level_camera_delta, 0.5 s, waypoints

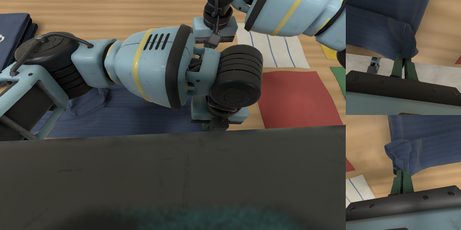R 112 394 387, 1 100 -1, -100 1 -5, 2. L 96 401 149, 0 100 1, 100 0 -3, 7. Base. Head -3 66. Camera 1300, 0 91 41, 100 0 0

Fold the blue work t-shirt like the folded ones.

R465432498500501500498 L472440497500500500499 B500500500
